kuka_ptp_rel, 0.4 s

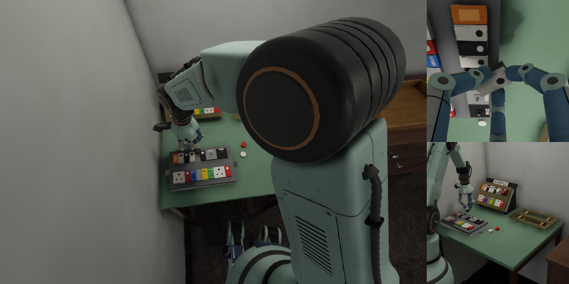R joints -45 29 97 -11 48 65, 352 357 100, 1 -2 -100, 97 -23 2, 21, tips 0 -17 146, 16 10 146, -17 10 146. Torso joints 215. Base. Camera 41 219 666, 49 7 -87, 13 -99 0

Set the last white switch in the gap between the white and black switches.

PTP_REL {A1 1.30, A2 -2.19, A3 6.39, A4 -0.01, A5 -3.64, A6 25.57}
GRIP(6.4)
SET_index({index_x 1.1, index_y 0.0, index_z 0.6})
SET_middle({middle_x -0.1, middle_y -1.4, middle_z -0.5})
